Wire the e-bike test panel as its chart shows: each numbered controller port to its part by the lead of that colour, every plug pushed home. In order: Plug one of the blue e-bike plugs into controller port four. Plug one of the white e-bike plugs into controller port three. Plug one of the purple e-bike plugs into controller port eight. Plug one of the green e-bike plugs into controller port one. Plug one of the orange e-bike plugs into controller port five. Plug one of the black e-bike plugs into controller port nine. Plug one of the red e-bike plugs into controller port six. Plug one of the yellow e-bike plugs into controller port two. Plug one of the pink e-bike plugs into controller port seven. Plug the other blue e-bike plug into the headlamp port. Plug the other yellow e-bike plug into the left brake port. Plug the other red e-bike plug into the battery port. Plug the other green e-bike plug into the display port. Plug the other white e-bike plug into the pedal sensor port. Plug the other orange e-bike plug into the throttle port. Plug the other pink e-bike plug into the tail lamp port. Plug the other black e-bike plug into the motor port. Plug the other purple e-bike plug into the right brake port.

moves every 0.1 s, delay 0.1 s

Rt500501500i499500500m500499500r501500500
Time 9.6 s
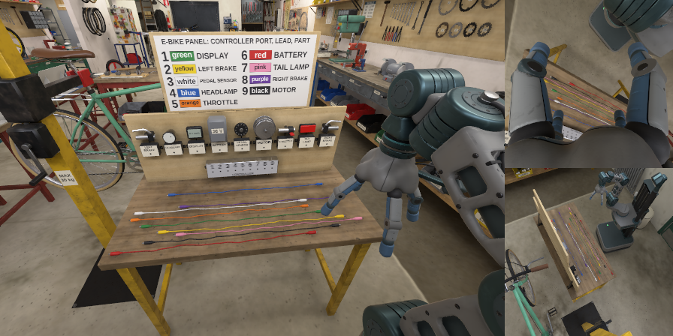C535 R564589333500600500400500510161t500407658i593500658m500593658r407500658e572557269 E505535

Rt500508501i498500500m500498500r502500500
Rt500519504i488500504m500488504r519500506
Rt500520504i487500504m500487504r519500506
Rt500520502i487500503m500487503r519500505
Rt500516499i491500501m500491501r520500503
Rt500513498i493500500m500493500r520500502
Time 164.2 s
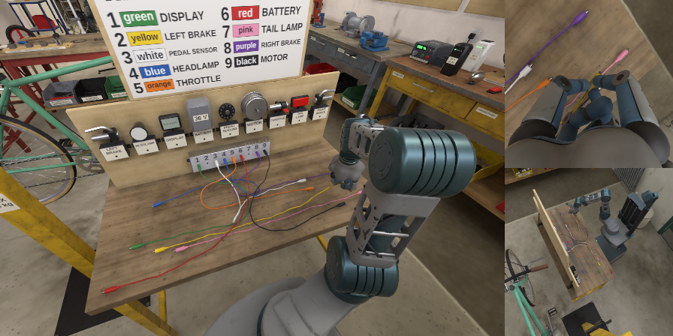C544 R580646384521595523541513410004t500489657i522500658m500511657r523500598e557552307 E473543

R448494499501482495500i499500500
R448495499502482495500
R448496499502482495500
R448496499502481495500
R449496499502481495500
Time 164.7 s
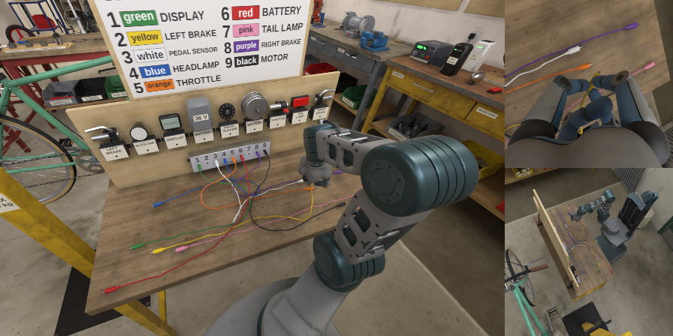C544 R553643384521592532569510428004t500489657i521500658m500511657r523500598e552552300 E473543

R449496499503482495500
R449496500503482496500
R449496500503481496500
R449496499504481496500e497498514
R449496499504481497500
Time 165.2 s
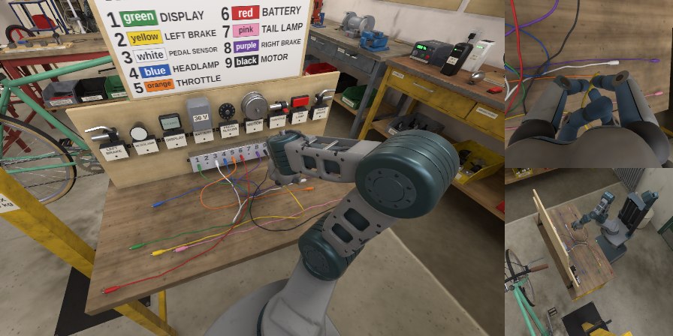C544 R526640384516588544590506457004t500489657i521500658m500511657r523500598e551552302 E473543

R450497498504482498500
R449497500505481498500
R450496500505481498500
R451496499505481498500
R450496499505482498500
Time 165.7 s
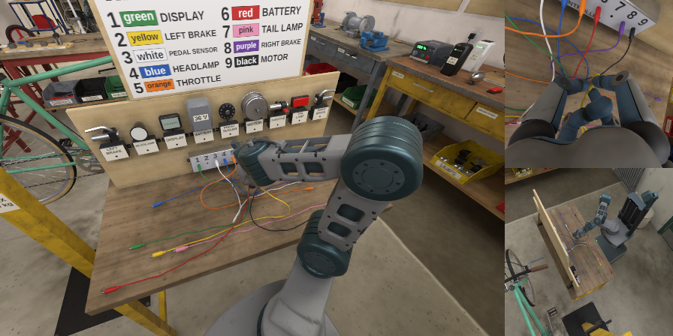C544 R499638384503584555599504490004t500489657i521500658m500511657r523500598e546552309 E473543

R450496499505482499500
R450496500505481500500
R451497501506481500500
R452499505506482500500
R457506518504486500500
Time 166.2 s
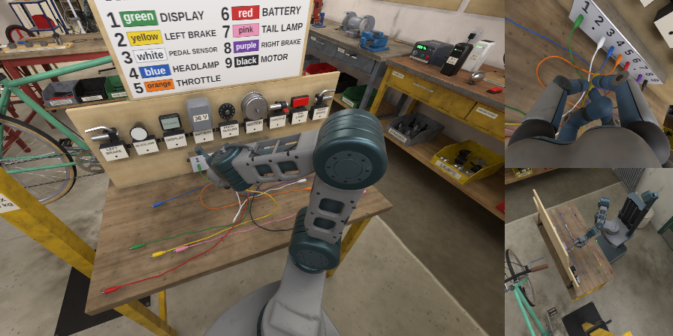C544 R472636384485578561597501523004t500489657i521500658m500511657r523500598e536551314 E473543

R466513531503491501500
R477520536501495501500
R486523533
R493524523
R497522514
